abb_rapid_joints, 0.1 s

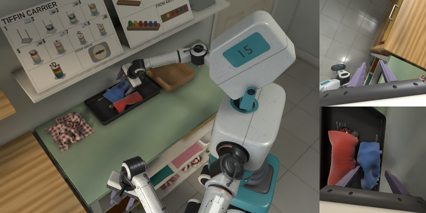R joints 91 18 -106 52 -107 58 -21, 744 -203 833, 52 -12 -84, 75 -40 52, 94. L joints 113 92 -98 126 85 -95 -48, 367 432 926, 22 12 -97, 96 15 24, 51. Torso joints 287. Base. Camera 51 764 1942, 29 -61 -74, -90 -43 0
T_ROB_R: MoveAbsJ [90.6,17.5,-105.7,51.8,-107.1,57.5,-20.6], vmax, fine, tool0;
T_ROB_R: g_MoveTo 93.9;
T_ROB_L: MoveAbsJ [112.7,92.2,-98.4,126.3,84.7,-95.3,-47.6], vmax, fine, tool0;
T_ROB_L: g_MoveTo 51.1;
Set_torso [286.9];
Set_base [0.0,0.0,0.0];

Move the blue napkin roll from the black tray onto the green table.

T_ROB_R: MoveAbsJ [89.4,16.8,-104.9,48.7,-105.8,56.5,-23.1], vmax, fine, tool0;
T_ROB_R: g_MoveTo 87.9;
